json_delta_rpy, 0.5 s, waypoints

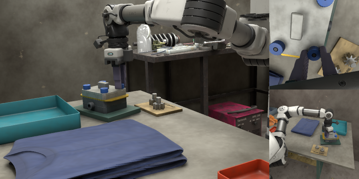R 683 -63 98, 0 0 -100, -45 -89 0, 24. Base. Camera 696 1056 328, -5 -97 -22, -100 6 -6

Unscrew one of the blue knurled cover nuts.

{"arm": {"position": {"x": 0.4, "y": -0.9, "z": 1.0}, "rotation": {"roll": -0.7, "pitch": 0.1, "yaw": 62.6}, "grip": 0.00}, "base": {"forward": 0.0, "left": 0.2, "turn_left": 0.0}}
